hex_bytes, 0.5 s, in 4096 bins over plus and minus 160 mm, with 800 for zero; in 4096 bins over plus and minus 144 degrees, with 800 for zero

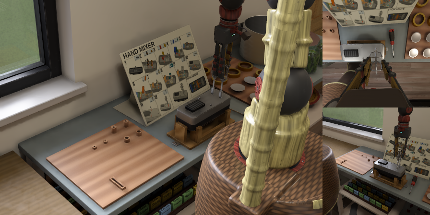R 264 793 1482, 0 100 -1, 68 0 73, 35. Base. Camera 1038, 2 55 84, 100 -5 0

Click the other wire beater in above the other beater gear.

8008008008008008009FC800800800
